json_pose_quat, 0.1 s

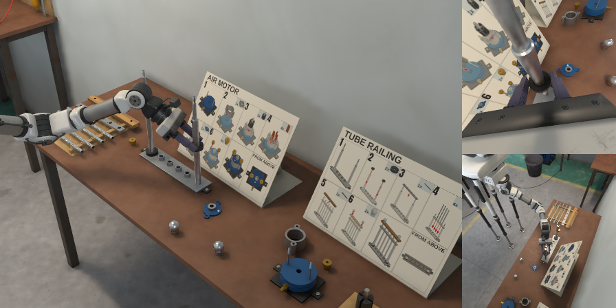R 818 -323 162, 38 -67 -64, -87 -50 1, 43. Base. Camera -95 -1387 1117, 58 57 -58, 70 -71 0
{"arm": {"position": [0.818, -0.323, 0.162], "rotation": [0.218, 0.784, -0.451, 0.367], "gripper": 0.043}, "base": [0.000, 0.000, 0.000]}

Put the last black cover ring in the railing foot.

{"arm": {"position": [0.818, -0.323, 0.107], "gripper": 0.030}}
